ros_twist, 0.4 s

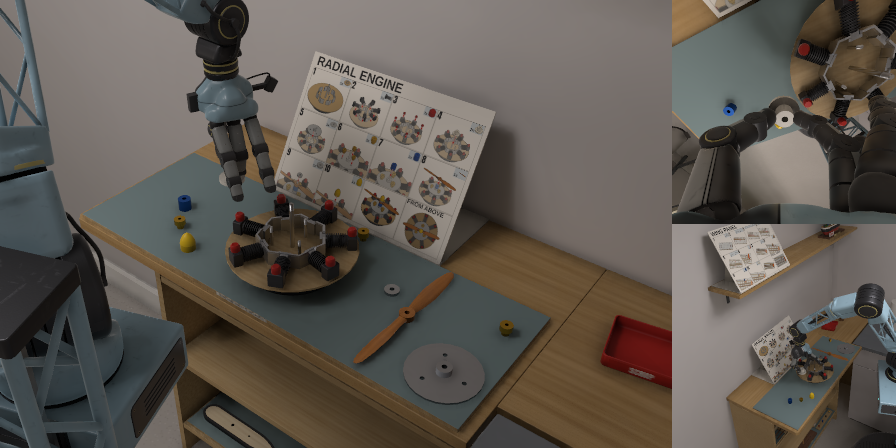R 609 6 1071, -3 -4 -100, -70 -71 5, 21, tips 0 -22 176, 30 111 168, 0 22 178, -30 111 168. Base. Camera -526 -553 1844, 77 24 -59, 31 -95 1

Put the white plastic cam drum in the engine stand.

twist: {linear: {x: -0.088, y: -0.219, z: 0.092}, angular: {x: 0.00, y: -0.01, z: -0.98}}
gripper: {position: 0.006}
thumb: {thumb_x: 0.000, thumb_y: 0.000, thumb_z: 0.000}
index: {index_x: 0.000, index_y: 0.000, index_z: 0.000}
middle: {middle_x: 0.000, middle_y: 0.000, middle_z: 0.000}
ring: {ring_x: 0.000, ring_y: 0.000, ring_z: 0.000}
cmd_vel: {linear: {x: 0.000, y: 0.000}, angular: {z: 0.000}}
